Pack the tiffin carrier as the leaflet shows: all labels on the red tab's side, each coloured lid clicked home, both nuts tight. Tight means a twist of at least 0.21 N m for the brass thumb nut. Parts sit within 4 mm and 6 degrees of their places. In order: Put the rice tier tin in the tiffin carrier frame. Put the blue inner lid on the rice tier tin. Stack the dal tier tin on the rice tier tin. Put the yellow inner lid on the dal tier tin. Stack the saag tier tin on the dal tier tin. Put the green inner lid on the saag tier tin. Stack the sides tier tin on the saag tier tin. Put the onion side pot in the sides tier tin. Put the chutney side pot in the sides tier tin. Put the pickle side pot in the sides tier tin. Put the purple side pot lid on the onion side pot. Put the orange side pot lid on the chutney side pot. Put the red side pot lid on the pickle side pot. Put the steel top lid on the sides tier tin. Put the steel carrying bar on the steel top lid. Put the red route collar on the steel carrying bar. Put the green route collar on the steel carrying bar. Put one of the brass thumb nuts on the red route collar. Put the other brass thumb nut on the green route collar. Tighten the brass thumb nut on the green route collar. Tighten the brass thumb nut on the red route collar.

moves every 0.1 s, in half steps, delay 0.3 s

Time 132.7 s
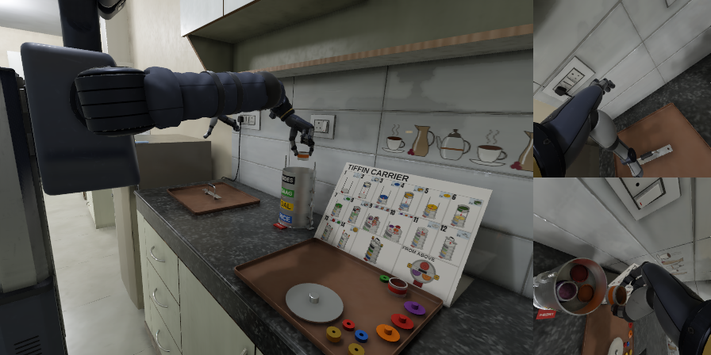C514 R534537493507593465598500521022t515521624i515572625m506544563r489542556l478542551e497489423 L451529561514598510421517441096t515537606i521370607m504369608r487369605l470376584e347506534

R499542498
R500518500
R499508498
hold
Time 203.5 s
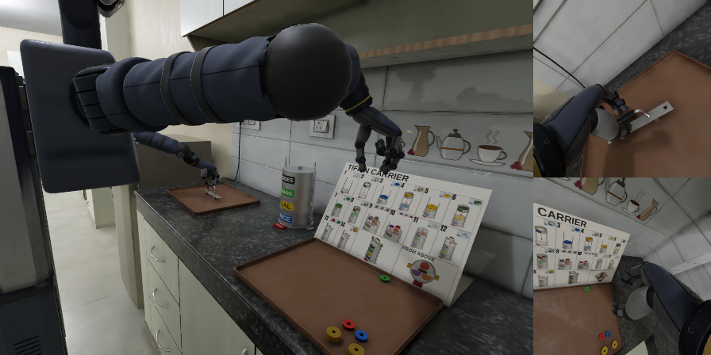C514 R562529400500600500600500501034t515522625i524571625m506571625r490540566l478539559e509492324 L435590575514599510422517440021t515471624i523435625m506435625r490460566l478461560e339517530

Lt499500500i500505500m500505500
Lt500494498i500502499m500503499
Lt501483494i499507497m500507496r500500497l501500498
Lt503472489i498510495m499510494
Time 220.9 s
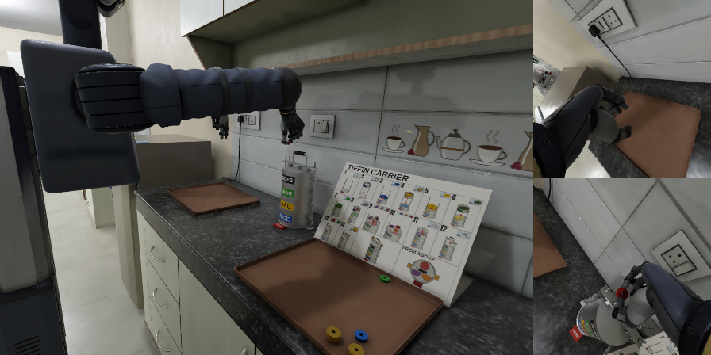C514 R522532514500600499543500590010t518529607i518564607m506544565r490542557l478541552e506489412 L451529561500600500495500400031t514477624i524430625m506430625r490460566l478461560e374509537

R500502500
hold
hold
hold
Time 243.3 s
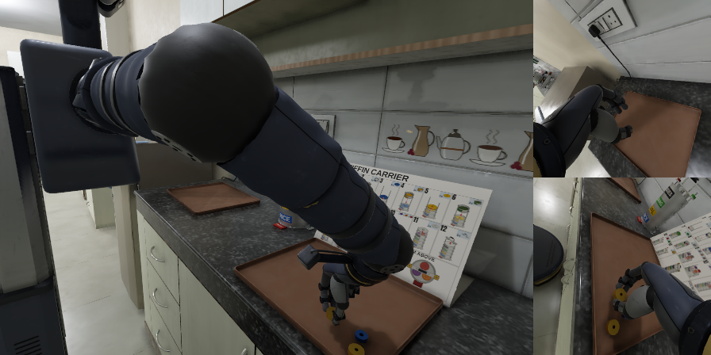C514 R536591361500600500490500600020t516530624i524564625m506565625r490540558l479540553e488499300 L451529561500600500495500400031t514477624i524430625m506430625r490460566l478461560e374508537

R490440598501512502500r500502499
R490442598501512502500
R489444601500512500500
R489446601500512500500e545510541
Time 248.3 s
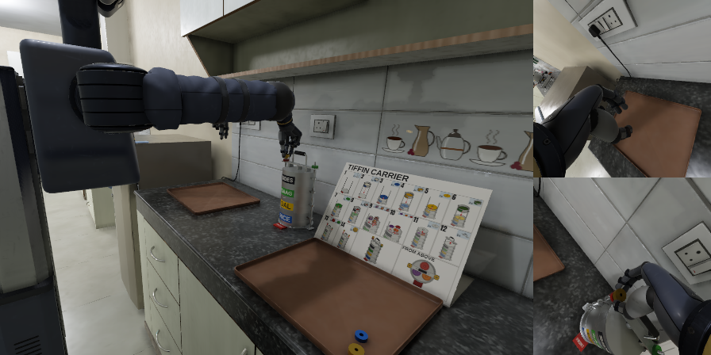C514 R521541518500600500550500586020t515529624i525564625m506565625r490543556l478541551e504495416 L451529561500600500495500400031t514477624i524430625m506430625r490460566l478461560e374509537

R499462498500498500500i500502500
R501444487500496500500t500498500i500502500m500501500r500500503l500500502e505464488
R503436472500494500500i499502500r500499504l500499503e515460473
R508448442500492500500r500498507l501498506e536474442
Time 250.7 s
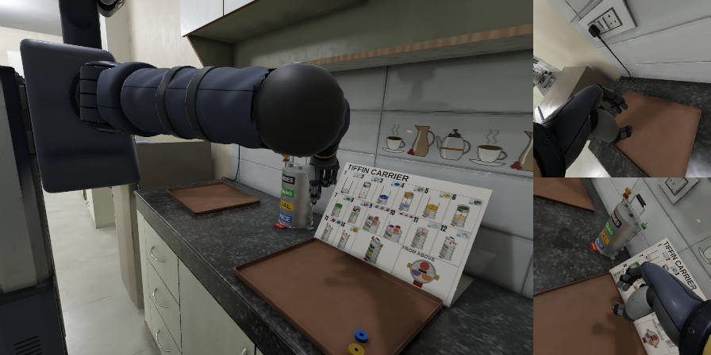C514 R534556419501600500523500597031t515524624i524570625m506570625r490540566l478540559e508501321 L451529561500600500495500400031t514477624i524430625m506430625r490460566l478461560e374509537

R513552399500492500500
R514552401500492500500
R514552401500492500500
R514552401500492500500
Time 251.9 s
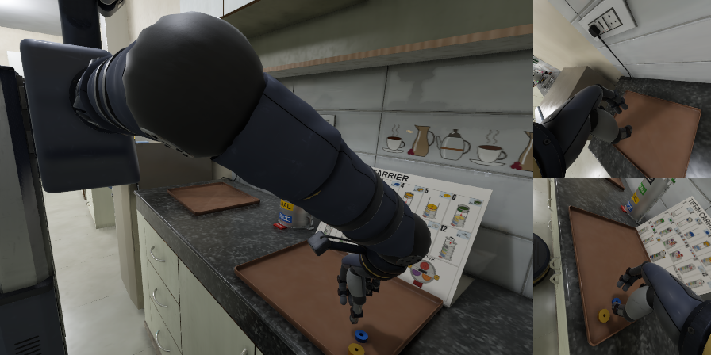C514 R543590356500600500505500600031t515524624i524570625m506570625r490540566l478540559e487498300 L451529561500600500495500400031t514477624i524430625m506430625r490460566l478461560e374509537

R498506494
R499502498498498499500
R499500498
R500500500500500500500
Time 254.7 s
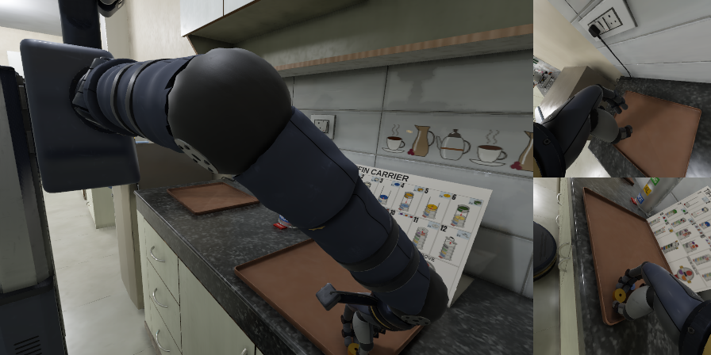C514 R544603349500600500500500600022t515528624i524565625m506565625r490540566l478540559e493502304 L451529561500600500495500400031t514477624i524430625m506430625r490460566l478461560e374509537

R498482501r500500497l500500498
R501464502t502525491r500500497l500501498
R500444515500502500500
R499432532500504500500t502523492i498488496m500490496r500501497l500501498
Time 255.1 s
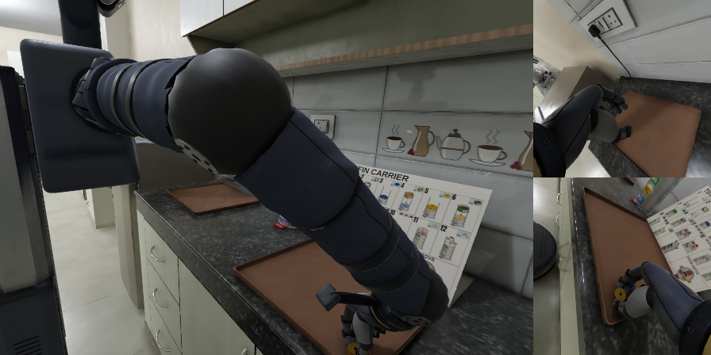C514 R544603349500600500501500600019t515530624i523565625m506564625r490540562l479540556e493502304 L451529561500600500495500400031t514477624i524430625m506430625r490460566l478461560e374509537

R500432560500504500500t502521492i498489496l500501498
R501436583500506500500t502520493i499490497m500491496l500501498
R502442595500506500500r499501499
R501446599501506502500r499501499
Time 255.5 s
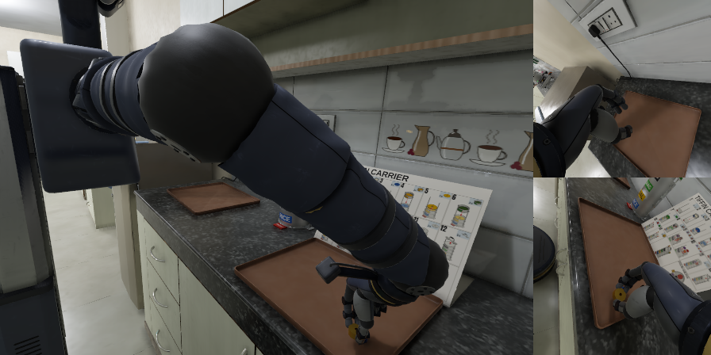C514 R544592352500600500502500600019t515530624i523564625m506564625r491540559l479541553e488499300 L451529561500600500495500400031t514477624i524430625m506430625r490460566l478461560e374509537

R500450602501506502500l500500499
R500450602
R500450604500504500500r500502499
R500452604500506500500e541506541 Le501500502
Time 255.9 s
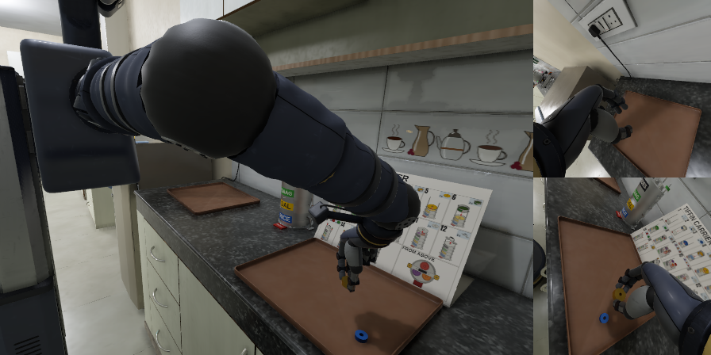C514 R544580371500600500506500600019t515530624i524564625m506564625r490541557l478542552e490499302 L451529561500600500495500400031t514477624i524430625m506430625r490460566l478461560e374509537

R502454603502506499500
R502452603502506499500
R500456602500504500500
R500456604500504500500
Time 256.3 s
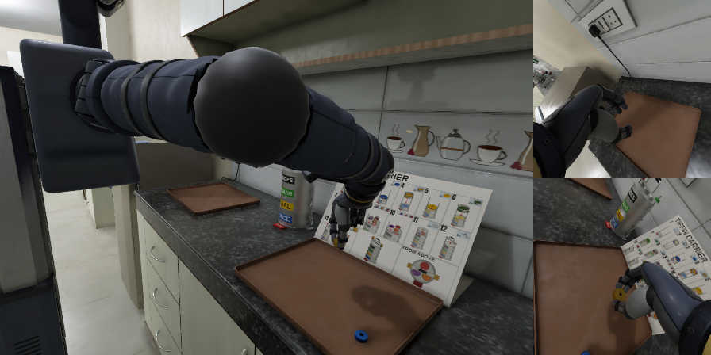C514 R544569393500600499509501600019t515530624i524565625m506564625r490543556l478542551e498501309 L451529561500600500495500400031t514477624i524430625m506430625r490460566l478461560e374509537

R500456604500506500500
R501456606e545486579
R501456606499504498500
R500456604499506498500
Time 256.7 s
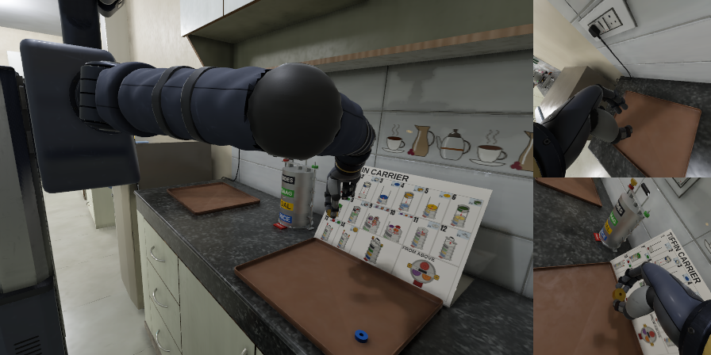C514 R545560415500600500513500599019t515530624i524565625m506564625r490543556l478542551e508502321 L451529561500600500495500400031t514477624i524430625m506430625r490460566l478461560e374509537

R500456604502506499500
R500458604502504499500
R500458604500504500500
R501458606499506498500
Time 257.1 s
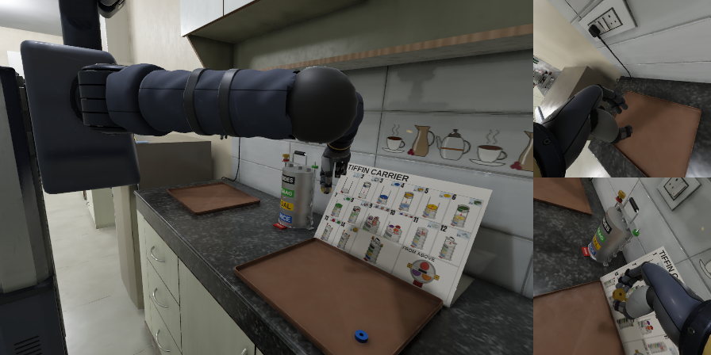C514 R545550438500600499517501599019t515530624i524565625m506564625r490543556l478542551e516499339 L451529561500600500495500400031t514477624i524430625m506430625r490460566l478461560e374509537

R501458606501506498500e506474602
R500458604502506499500e498470604
R500462598500506500500
R500466589499506498500
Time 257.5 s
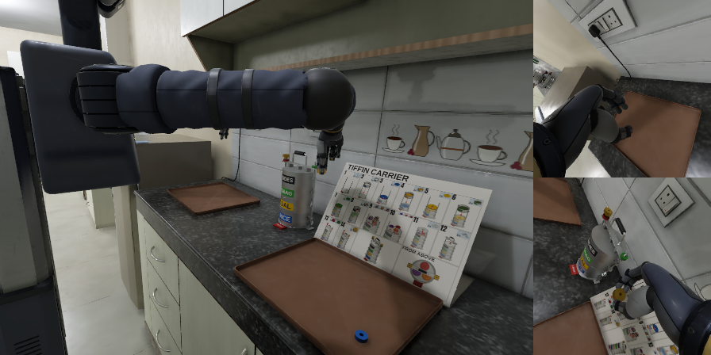C514 R545542460500600499520501598019t515530624i524565625m506564625r490543556l478542551e521496360 L451529561500600501495501400031t514477624i524430625m506430625r490460566l478461560e374509537

R500472566
R499482540502504499500
R501492518
R502496506
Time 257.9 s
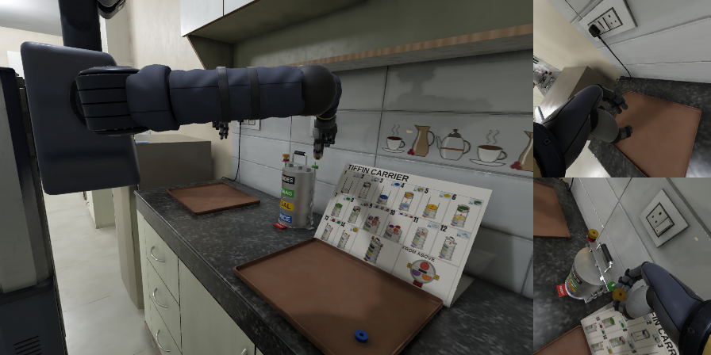C514 R546534481500600499524501597019t515530624i524565625m506564625r490543556l478542551e519491382 L451529561500600500495500400031t514477624i524430625m506430625r490460566l478461560e374509537

hold
hold
hold
R498510499
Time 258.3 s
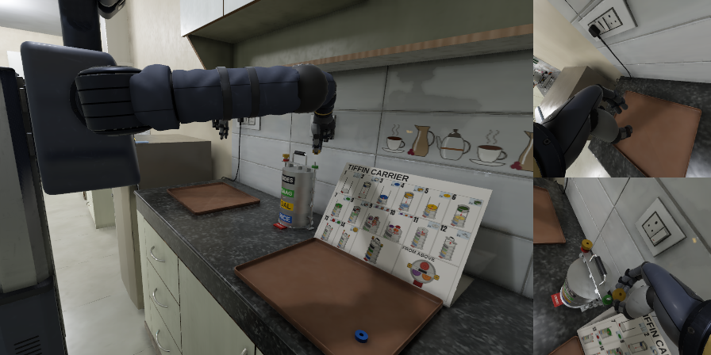C514 R546531487500600500526501597019t515530624i524565625m506564625r490543556l478542551e517490388 L451529561500600500495500400031t514477624i524430625m506430625r490460566l478461560e374509537

R498520499i498489497m500491497
R499528498
R499530498
R499526498
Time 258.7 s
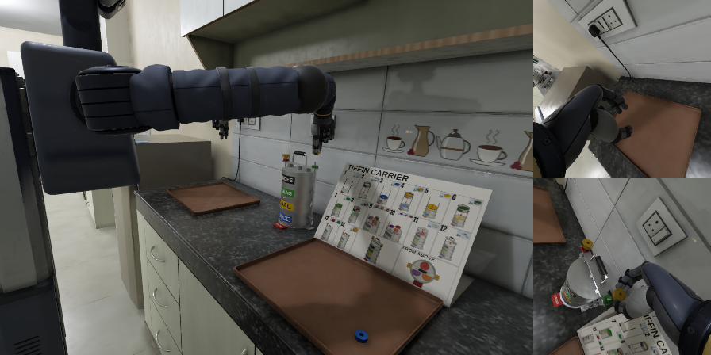C514 R545533487500600500526500597019t515530624i524565625m506564625r490543556l478542551e518490388 L451529561500600500495500400031t514477624i524430625m506430625r490460566l478461560e374509537

R500520500t502518494
R500516500
R500516500
R500510500i498490497m500492497
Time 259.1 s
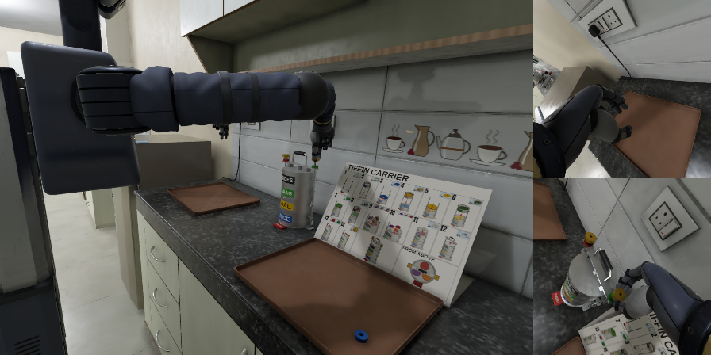C514 R545538487500600500526500597019t515530624i524565625m506564625r490543556l478542551e518493387 L451529561500600500495500400031t514477624i524430625m506430625r490460566l478461560e374509537

hold
hold
Rt501509498i500495499m500496499 L516502500
Rt500501500i501500500m499500500 L536502496
Rt500499500i500501500m500501500 L562502491
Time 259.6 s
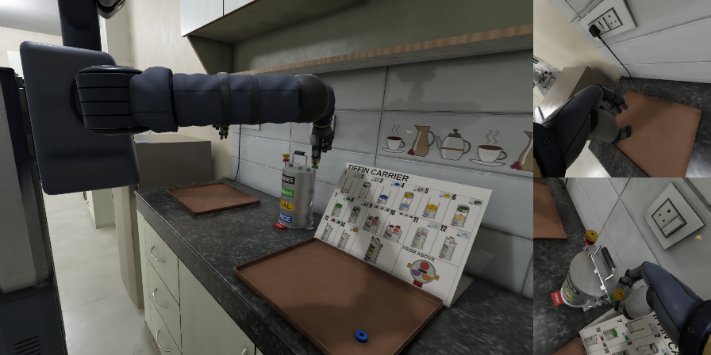C514 R545541487500600500526500597019t515530624i523564625m506563625r490543556l478542551e518495387 L451529561500600500495500400031t514477624i524430625m506430625r490460566l478461560e374509537

R500502500t500498500i500503500m500503500 L582504483
R500502500500496500500t500498500i499503500 L597506477e590490481
R500500500500490500500i500502500m500502500 L602504471
R500498500500480500500 L600504464
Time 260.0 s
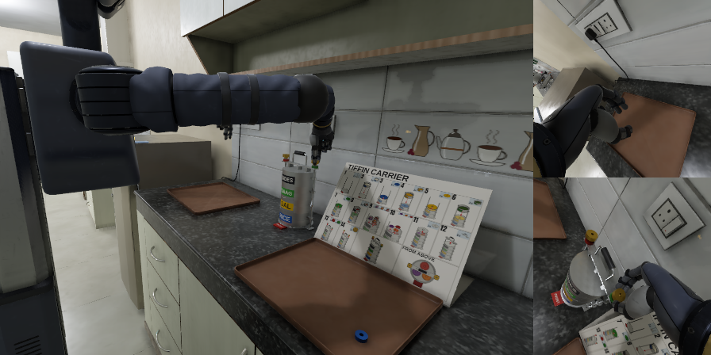C514 R545541487500600500526500597022t515528624i524565625m506564625r490543556l478542551e518495387 L458529560500600500495500400031t514477624i524430625m506430625r490460566l478461560e381509536

R500498500500474500500m500501500r500499502l500499501 L596504456
R500498500500468500500m500501500r500498506l501498505 L594504451
R499500498500466500500r500499504l500499504 L593506445
R500500500500468500500m500501500r500497504l501498504 L588506438e580484446
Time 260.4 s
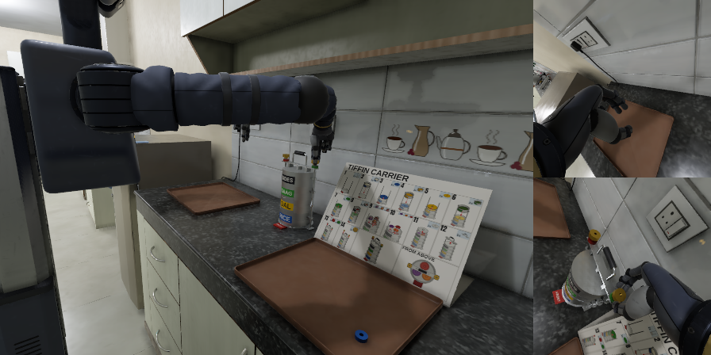C514 R545541487500600500519500598027t515526624i524568625m506567625r490543556l478542551e518495387 L479531554500600500495500400031t514477624i524430625m506430625r490460566l478461560e401507530

R500500500500472500500r500498504l500499504 L583504433
R500500500500478500500l501499504 L577502428
R498498499500486500500l500501503 L572504424
R498498499500494500500r500500502l500500501 L564506424
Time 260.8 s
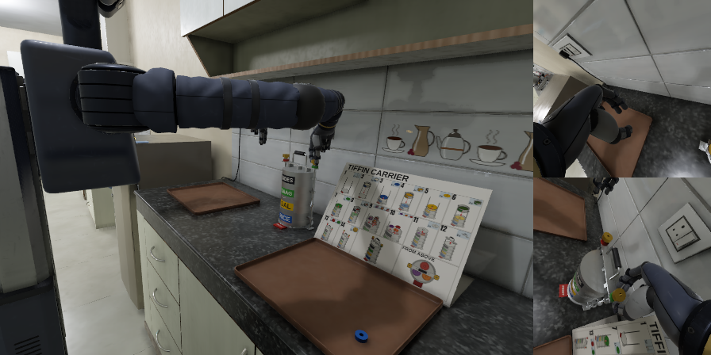C514 R546541487500600500495500600027t515526624i524568625m506568625r490541561l478540555e517498391 L499532542500600500496500400031t514477624i524430625m506430625r490460566l478461560e420505520

Rl500500501 L555504428
R500500500r500501501e502500499 L539502445e535480453
Re501496498 L522500467e520478474
Re502498499 L508500485e507484490
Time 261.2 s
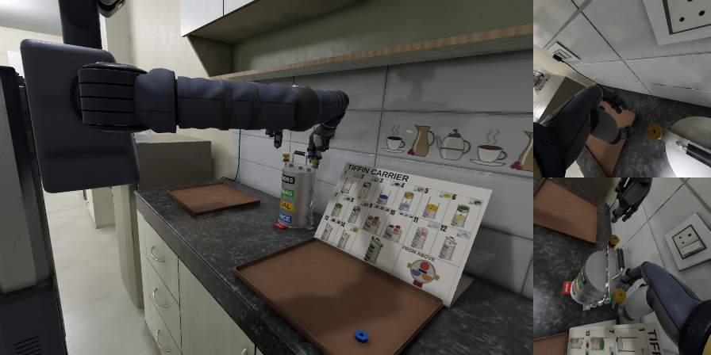C514 R545541487500600500484500599028t515526624i524568625m506568625r490539565l478539559e516499394 L515533527500600500495500400031t514477624i524430625m506430625r490460566l478461560e434502505

L503500495e505492495
Le502496499
hold
hold
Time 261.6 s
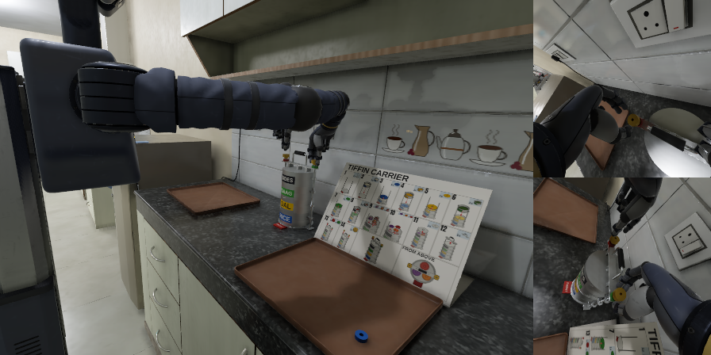C514 R545541487500600500484500599028t515526624i524568625m506568625r490540566l478539560e516499394 L520533518500600501496501400031t514477624i524430625m506430625r490460566l478461560e439499498

hold
hold
Rt500498500i500502500m500501500 L502510499t501499500
R498500501e502500499 L504522499e501502498
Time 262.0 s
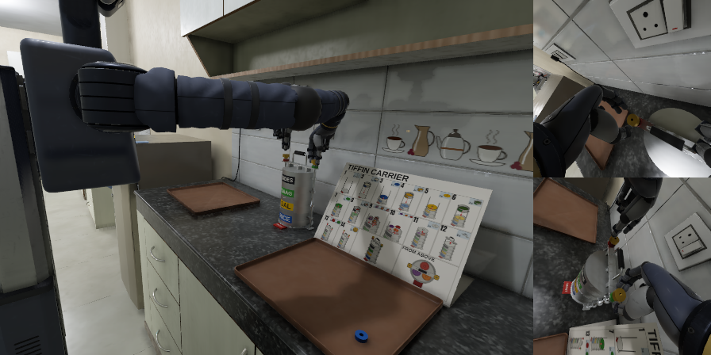C514 R545541487500600500484500599028t515526624i524568625m506568625r490540566l478539560e516498394 L521533518500600500495500400031t514477624i524430625m506430625r490460566l478461560e439498498

Rt500499500i500501500e502500499 L504528499e502502499
L502526499e501504502
L500522500e502504501
L500516500
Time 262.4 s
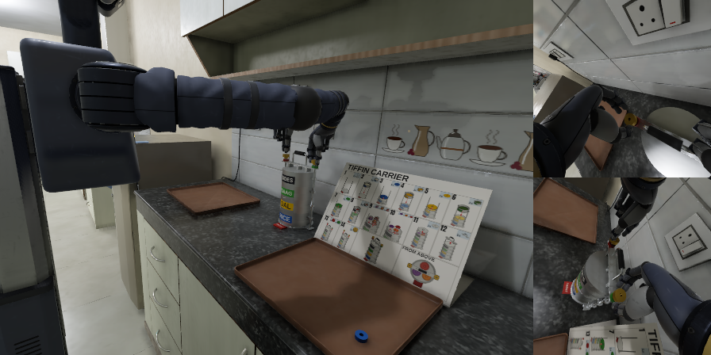C514 R545541487500600500484500599030t515524624i524570625m506569625r490540566l478539560e516498394 L521536518500600500496500400031t515476624i524430625m506430625r490460566l478461560e440499498

L500510500
Le501494502
L500502500
L500500500500498500500
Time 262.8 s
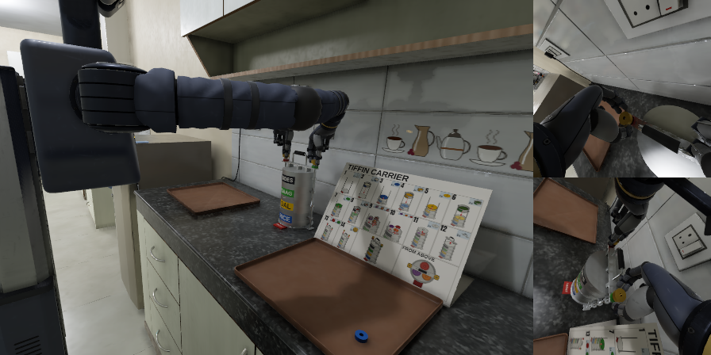C514 R545541487500600500484500599030t515524624i524569625m506569625r490540566l478539560e516498394 L522541518500600500495500400031t515476624i524430625m506430625r490460566l478461560e439500498

hold
hold
Rt500505500i500496500m500496500 L498498501500506500500t500496500i500504500m500504500
R500500500500502500500i500495500m500495500 L498498499500516500500t500495500i500505500m500505500
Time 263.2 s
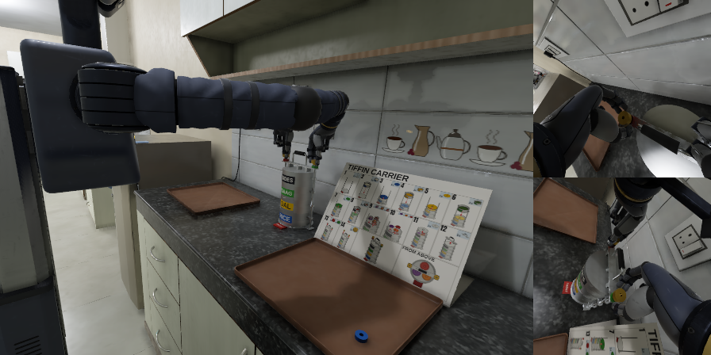C514 R545541487500600500484500599030t515524624i524569625m506569625r490540566l478539560e516499394 L522541518500600500496500400031t515476624i524430625m506430625r490460566l478461560e439499498

R500500500500504500500t500505500i500495500m500495500 L498500499500532500500t500495500i500505500m500505500
R498500501500508500500t500502500i500499500m500500499 L498500501500550500500t500499500i499500500m501500500
R498500501500512500500t501509498i499497499m500497498r500500499l501501498 L498500501498574501500t500494498i499502499m500502499r500500499l501500499e446506567
R498500499500514500500t502516495i499494498m500493497r500500497 L498500501498594501500t501487496i499506498m500505498r500500497l501500497
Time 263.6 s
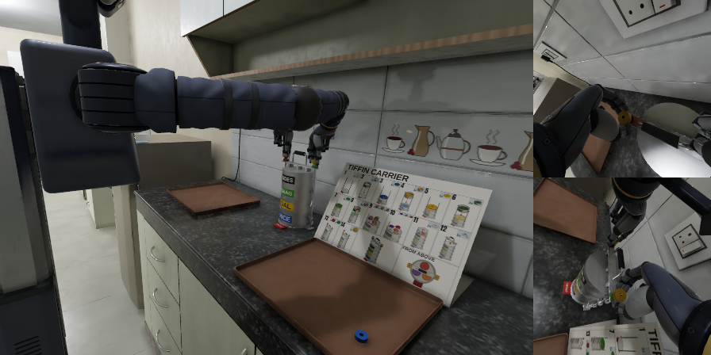C514 R545541487500600500485500599023t515528625i524566625m506566626r490540566l478539560e516499394 L522541517500600500488500401024t516473625i524434625m506434625r490460566l478461560e438499500

R498498501500518500500t502519494i499492497m500492497l501500497 L498500499498602499500t501481494i499510497m499509496
R498498501500526500500t502519494i499491497m500490497r500500497l501500497 L498500501499602498500t500483495r500500497l501500497e440514554
R500498500500546500500r500500497e507482473 L500498500499602498500t500483495i499509498m500510497r500500497l501500497
R499498498500564500500m499490497r500500497l500500498 L501498502500598500500t499483495
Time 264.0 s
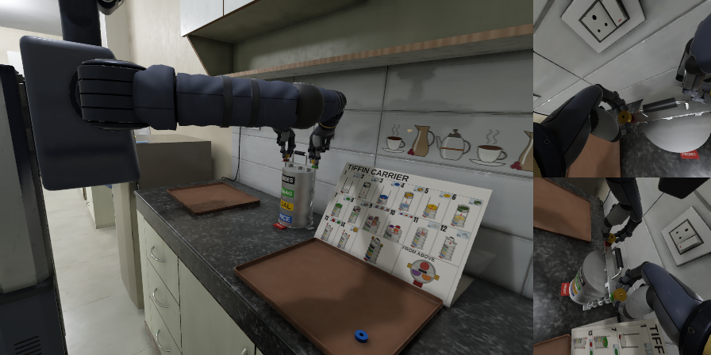C514 R545541487500600500494500600020t515530624i524564625m506565625r490540564l479540558e517497391 L521541518499600500436500423020t517470624i524435625m506435625r490460564l479461558e428501513

R499498498500574500500r500500497l500500498 L501498502498580499500r500500497l500500498
R497500497500578500500 L501498502498562499500m500509496r500499497l500500498
R498500499500584500500r500501497l500501498e493480519 L502498501499550498500t499484495m500508496l500499498
R498498499500592500500 L502498499500542500500t499485495i499507498r500499498
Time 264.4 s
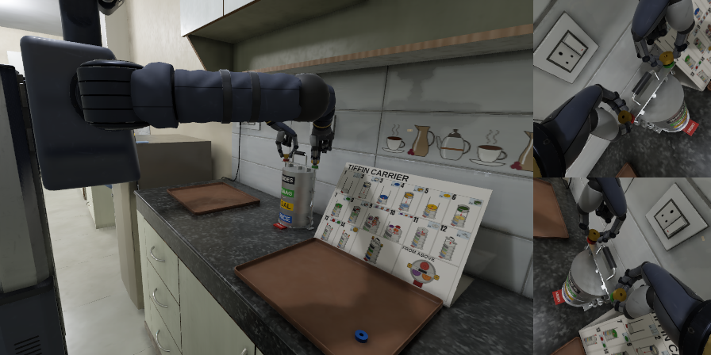C514 R545541487500600499530501595019t514530624i524563625m506565625r490540560l479540555e518494387 L521541518499600501401500485019t517470624i524436625m506436625r490460561l479461555e418502521

R498498499500598500500t503517495l500501498 L500498500500534500500t498485495i499506498m500506497l500499499e514498490
R500500500498602501500 L500498500500520500500t498487496i499505498m500506498r500499498l500499499
R500498500498598499500t502516495r499501499l500501499 L500498500499510498500t498486496
R500498500498580499500m500491497l500501499 L500498500498506501500t499484495i498507498m500508497r499499499l500499499
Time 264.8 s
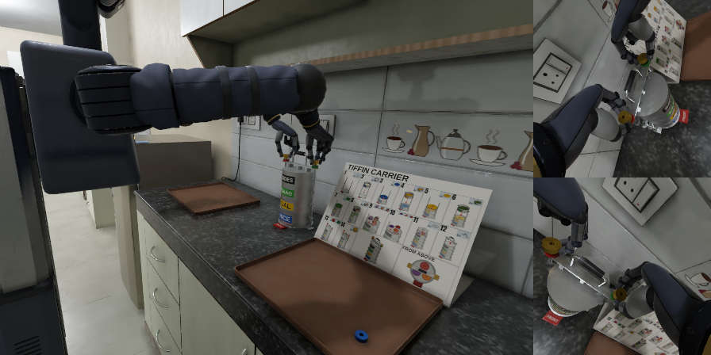C514 R545541487500600500581500559019t515531624i524564625m506566625r490541557l479541553e517489390 L521541518500600500402500520019t517470624i524437625m506436625r490459558l479460553e420506519

R500498500498556501500t501516495i498492498r500501499 Lt498488497i499505499m500506498r499498499l500499499
R499498498500528500500t501515495r500502499 L502498499500502500500t498487496i499506498m500507497
Ri499493498 Lt498485495i499507498
Lt499483495m500508497
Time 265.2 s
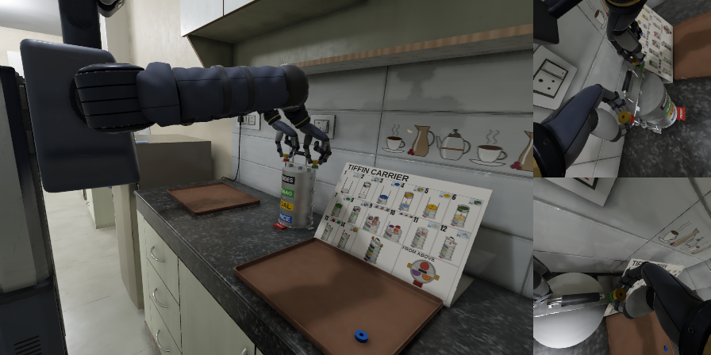C514 R545541487500600500600500500019t515530624i524564625m506565625r490542556l478542551e511488405 L521541518500600500404500528019t516470624i524436625m506436625r490458556l478459551e421505518

Rm500492497 Lt499482494
R499498498500498500500t501509498i499496499m500495498 Lt499489497i499504499m500505498
R499498498500490500500t500501500i500499500m500499500 L500498500500498500500t500498500i500501500m500501500
R499498498500476500500t500499500i500501500m500501500 Lt500501500i500499500m500499500
R499500498500456500500t499498500i500503500m500503500e521494463 L500498500500496500500t500503500i500498500m500497500
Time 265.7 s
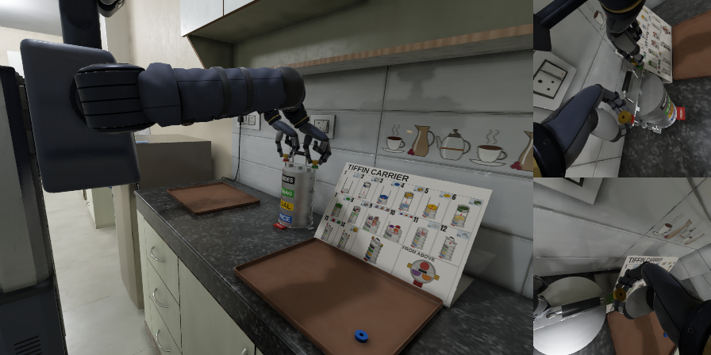C514 R545541487500600500600500492020t515530624i524564625m506565625r490543556l478542551e509488408 L521541518500600500404500529019t516471624i524437625m506436625r490457556l478458551e421505518

R499500498500436500500t499498500m500503500 L500500500500494500500i500498500
R499500498501416502500 L500500500500494500500
R499500498501404502500e530510429 L499500498500488500500
R499500498501402502500t500499500r500499501l500500501 L499500498500472500500
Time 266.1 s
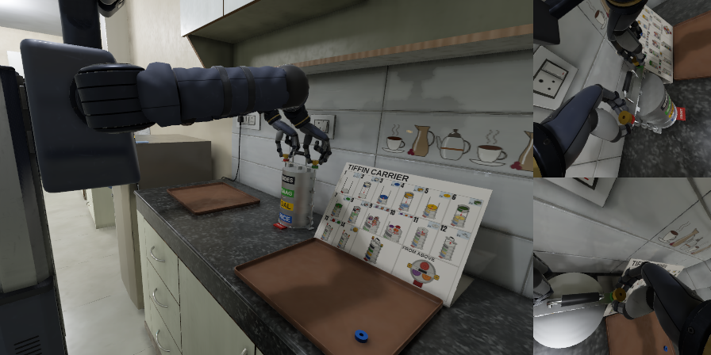C514 R545541487500600500599500510024t516528624i524566625m506567626r490543556l478542551e511487403 L521541518500600500404500527024t516473624i524435625m506434625r490457556l478458551e421505518

R499500498500404500500 L500500500500456500500r500501501l500501501
R500500500502408499500r500499502 L498500501500446500500t499500500i500499500r500501502
R501500502502414501500l501498502 L498500499500438500500r501503503l501502505
R502500501502420501500r500500502l501498502 L498500499500424500500m500499500r500501506
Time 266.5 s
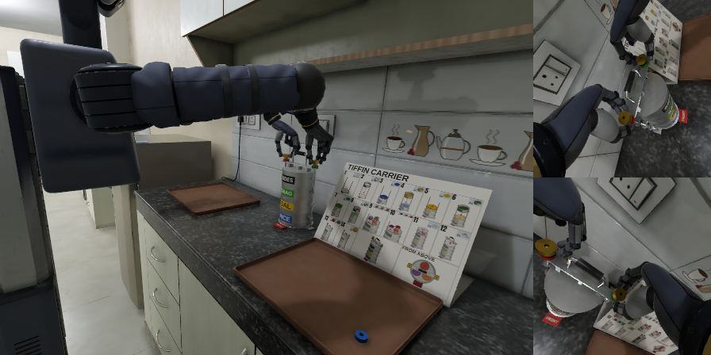C514 R545541486500600499573501568027t515527625i524568625m506569626r490543556l478542551e517489390 L522541518500600500401500516026t516474624i524434625m506433625r490457556l478458551e420505520

R502500501502428501500t500499500r500498503l500500503 L499500498500410500500i500499500r500500504e521476486
R500500500502448499500r500497504l500500503 L501498498500402500500r500500503l500500502
R498500501500470500500i500501500r500497504l500500503 L501498498500400500500r500500502l500500502
R499500498500482500500r500500502 L501500498501398502500r500500502
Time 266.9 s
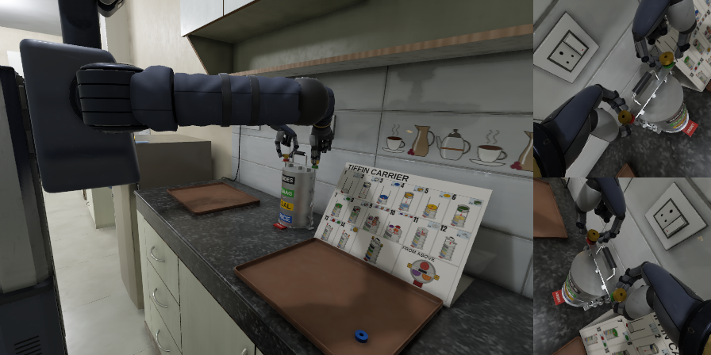C514 R545541487500600499518501598027t515526624i524568625m506569626r490542558l478540553e518497387 L521541518500600500405500470027t515474624i524433625m506432625r490460560l479461555e418503521

R500500500500486500500r500500502l500500502 L502500499501400502500r500500502l500500502
R500502500500488500500r500500502e498500507 L502500499501414502500r500500502e565486421
R500500500500490500500r500500502 L500500500501434502500r500500502
Rl501500501 L498498501501462502500l501500501
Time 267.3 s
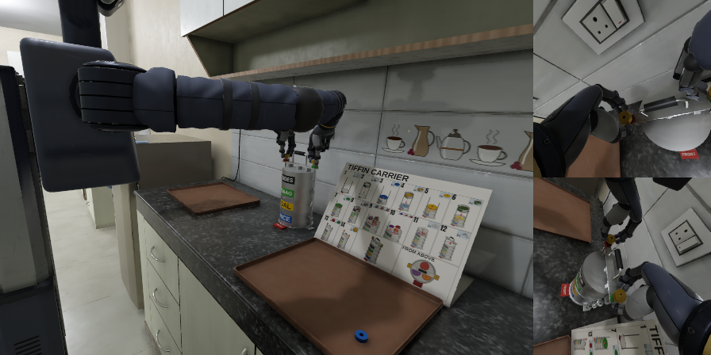C514 R545541487500600500490500600028t515525624i524568625m506569626r490539563l478540557e517499392 L521541518501600500449500414028t515474624i524432625m506432625r490459563l478461557e428499512

Rr500501502l501499502 L498500499500486500500
Rr500501501
Rr500501501
Lr500501500
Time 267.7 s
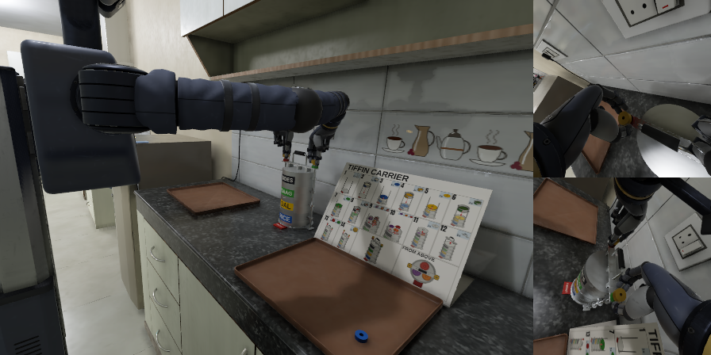C514 R545541487500600500484500599028t515525624i524569625m506569626r490539565l478540558e516499393 L522541518500600500495500400028t515474624i524432625m506432625r490459565l478461559e439497499

hold
hold
R501500498
hold
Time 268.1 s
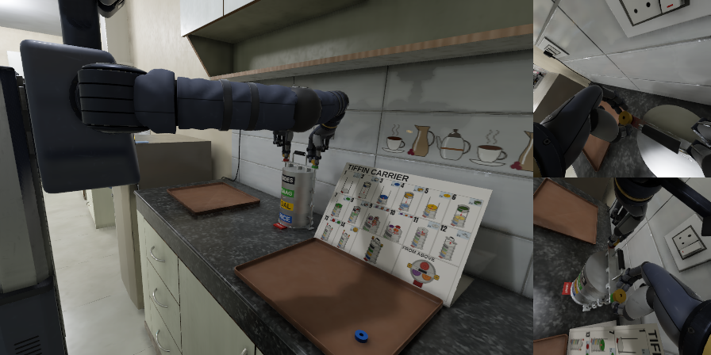C514 R545541487500600500484500599029t515525624i524569625m506569626r490540566l479539560e516499393 L521541518501600500496500400028t515474624i524432625m506432625r490459566l479461559e439497498

hold
hold
Rt500505500i500495500m500494500 L500500500500506500500t500495500i499505500m500505500
R500500500500502500500 L500500500500514500500
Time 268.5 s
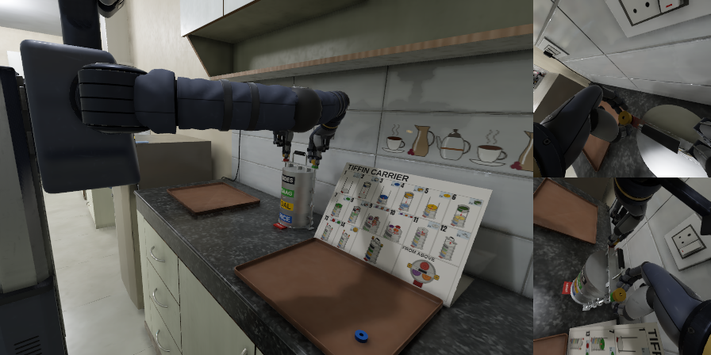C514 R545541487500600500484500599029t515525624i524569625m506569626r490540566l479539560e516499393 L521541518500600500496500400028t515474624i524432625m506432625r490460566l479461559e439497498

R498500501500504500500t500505500i500495500 L498498501500530500500m500505500
R498500501499508498500t500505498i499499499m500498498r500500499l500500499 L498500499500550500500t500495498i500501499m500500499
R498500501499512498500t501513496i499496498m500495497r500500497l500500497 L498500499500574500500t500488496i499504498m500504497r500499498l500500498e444502568
R498500501500514500500t502517495i499494498m500493497 L498500499500594500500t501481494i499508498m500507497r500500497
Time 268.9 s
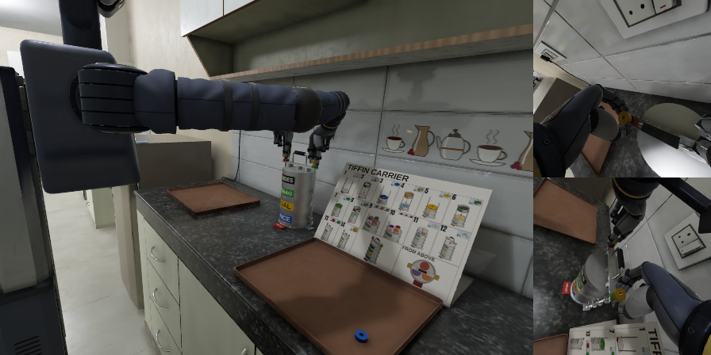C514 R545541487500600500485500599023t515528625i524565626m506565626r490540566l479539560e516499393 L522541518500600500488500401022t515472625i524435626m506435625r490460566l479461559e438497500

R500498500501518502500t502515496m500493497r500500497l501500497 L498498501500602500500i499508498m500508497r500500497l501500497
R500498500500526500500t502512497i499496499m500494498r500500497l501501498 L498498501498602501500t500483495i499509498r500500497
R500498500500542500500r500500497l501501498 L499498502498598499500i499510497m500509497r500500497l501499498e456512537
R499498498500558500500r500500497l500500498 L501498502498594499500r500500497l500500498
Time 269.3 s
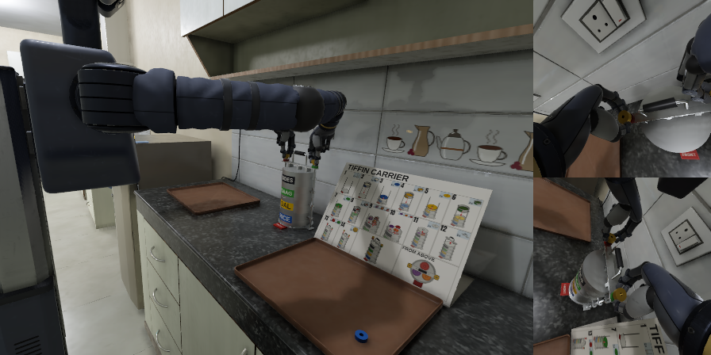C514 R545541486500600500494500600020t515530624i524564625m506565625r490540563l479539557e517499391 L521541517500600501436500423020t516469624i524435625m506435625r490460564l479461558e428498513

R499500498500572500500r500500497l500500498e502464485 L501498502499580498500r500500497l500500498e490508507
R498500499500580500500i499495498m499493497l500500498e500470500 L501498502499564498500
R498500499500586500500t502515495i499493498m499492496r500501498l500501498 L501498502499552498500i498509497r500499497l500499498
R500500500500594500500t502516495i499492498m499491496l500501498 L502498501500544500500
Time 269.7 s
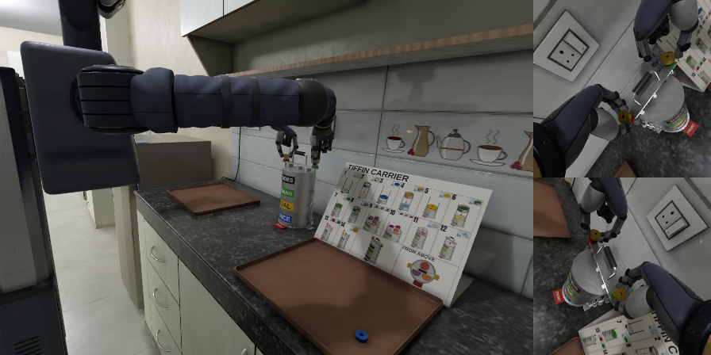C514 R545541486500600500528500596020t515530624i524565625m507565625r490540560l479540554e518496387 L521541518499600500401499483019t516469624i524436625m506435625r490460560l479460555e418502521

R500498500500602500500t502516495i499491498m500490497r499501498 L502498499500534500500
R501498502500604500500t501514495i499492498m500491497r499501499l500501499 L500498500500522500500t499483494m500507497r499499499l500499498
R502498501500598500500t501514496i499493498 L501498502500512500500t498485495i498507498
R502498499500580500500t500512496i499495498m500493497r500502499 L500498500498506501500t498484495i498508498r499499499
